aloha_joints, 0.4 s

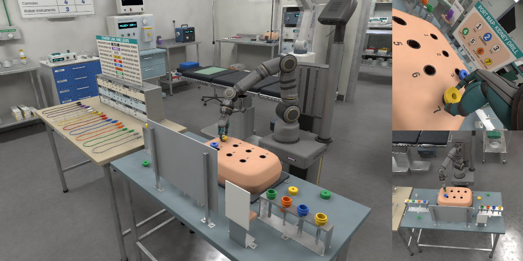R joints 31 0 -5 124 47 40 -83, 410 -142 139, 0 0 -100, 97 26 0, 22, tips 13 15 104, 13 61 105, 5 38 53. Torso joints 471. Base. Camera 1370 760 757, -60 -69 -40, -74 67 -4
[0.535, -0.001, -0.091, 2.173, 0.813, 0.698, -1.452, 0.28, 0.013, 0.015, 0.104, 0.013, 0.061, 0.105, 0.005, 0.038, 0.053, 0.471, 0.000, 0.000, 0.000]

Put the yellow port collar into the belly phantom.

[0.535, 0.021, -0.091, 2.192, 0.853, 0.670, -1.501, 0.09, 0.013, 0.026, 0.102, 0.015, 0.051, 0.103, 0.005, 0.038, 0.053, 0.471, 0.000, 0.000, 0.000]
